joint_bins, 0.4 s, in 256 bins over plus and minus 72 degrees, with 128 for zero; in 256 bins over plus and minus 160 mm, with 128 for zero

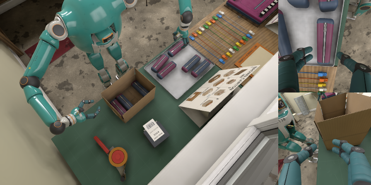R joints 65 72 -40 70 139 -92 8, 499 -278 154, -21 84 -50, 97 13 -19, 40, tips 0 -29 145, 12 28 147, -12 28 146. L joints 53 109 -51 114 99 -65 33, 382 461 84, 0 1 -100, -99 -15 0, 64, tips 0 41 145, 12 -40 146, -12 -40 146. Torso joints 418. Base. Camera 908 -208 1096, -33 19 -93, 55 84 -2

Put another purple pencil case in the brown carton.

128 128 128 128 128 128 128 81 128 128 128 128 128 128 128 128 128 123 120 125 125 119 134 131 129 128 128 128 128 128 128 128 128 128 128 128 128 128
